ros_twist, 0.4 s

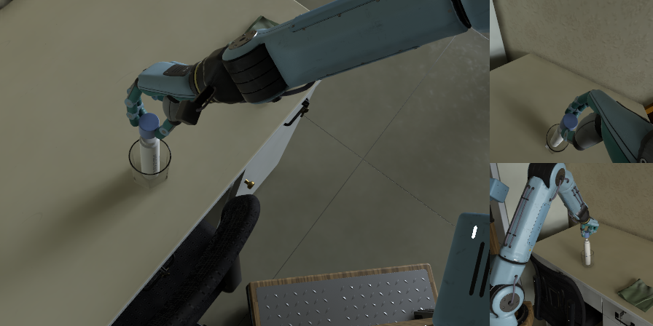R 495 534 954, -21 22 -95, 69 72 1, 24, tips 15 28 124, 24 67 125, 6 67 125, -10 43 56, -22 42 51. Camera 90 551 1750, 37 -18 -91, -13 -98 14

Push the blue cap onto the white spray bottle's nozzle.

twist: {linear: {x: 0.001, y: -0.001, z: -0.026}, angular: {x: 0.00, y: -0.04, z: 0.00}}
gripper: {position: 0.009}
thumb: {thumb_x: 0.000, thumb_y: 0.000, thumb_z: 0.000}
index: {index_x: 0.000, index_y: 0.000, index_z: 0.000}
middle: {middle_x: 0.000, middle_y: 0.000, middle_z: 0.000}
ring: {ring_x: 0.000, ring_y: 0.000, ring_z: 0.000}
little: {little_x: 0.000, little_y: 0.000, little_z: 0.000}
